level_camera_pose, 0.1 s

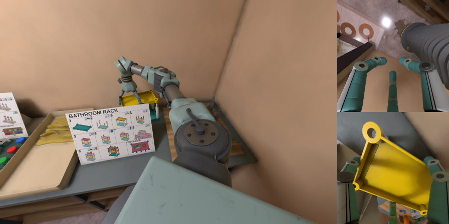R -241 489 644, 0 100 0, 92 0 40, 142, tips 0 -81 146, 71 40 146, -69 39 147. L -379 319 -274, 0 100 0, 39 0 92, 34, tips 0 25 146, 21 -12 147, -21 -12 147. Base. Head -67 43. Camera 680, 0 68 73, 100 0 0
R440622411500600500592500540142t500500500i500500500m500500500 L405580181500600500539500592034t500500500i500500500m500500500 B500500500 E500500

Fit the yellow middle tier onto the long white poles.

R440622411500600500592500540131t501513504i478489506m524490505
